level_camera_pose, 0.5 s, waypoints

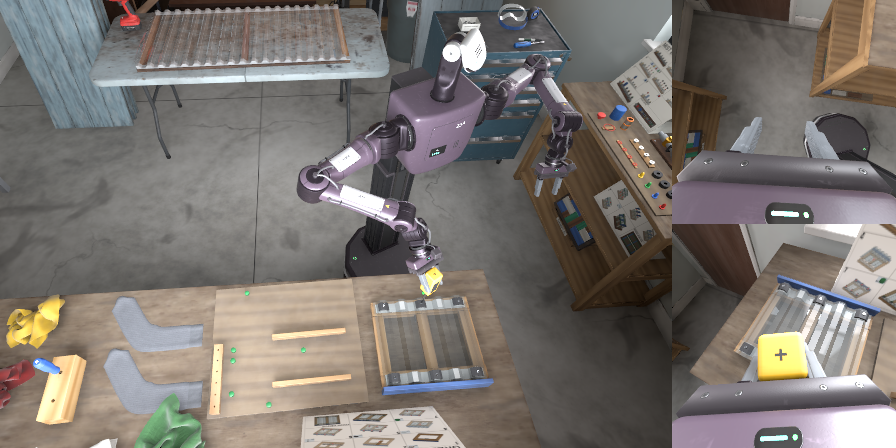R 337 1181 591, 38 75 -54, -82 0 -57, 42. L 845 1200 1007, 6 93 -37, -99 1 -13, 62. Base. Camera 1404, 1 82 58, 100 -2 0
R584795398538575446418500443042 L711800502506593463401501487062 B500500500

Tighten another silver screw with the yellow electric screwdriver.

R584797398538575446418500443032 L711800502506593463401502487062 B500499500
